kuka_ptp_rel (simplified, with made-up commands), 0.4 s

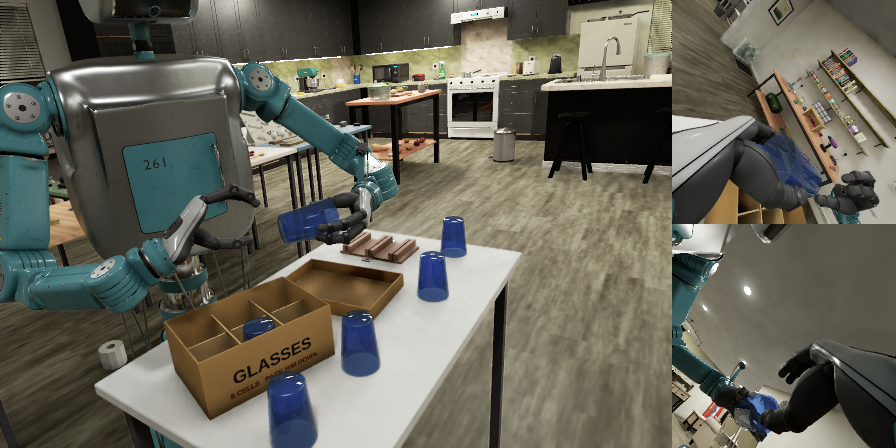R joints 21 18 -25 98 131 -50 -94, 442 9 260, 20 95 -26, 5 25 97, 52, tips 15 13 124, 21 80 126, 4 80 125. L joints 29 48 -34 101 124 -37 27, 484 117 240, -20 -98 1, -94 20 28, 55, tips 14 -12 125, 21 -82 126, 4 -82 126. Torso joints 285. Base. Camera 1121 -294 498, -77 55 -33, 60 79 -8

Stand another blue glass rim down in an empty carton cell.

R: GRIP(51.4)
L: PTP_REL {A1 -8.40, A2 -8.40, A3 5.44, A4 -1.47, A5 7.79, A6 -2.69, A7 -8.67}
L: GRIP(40.8)
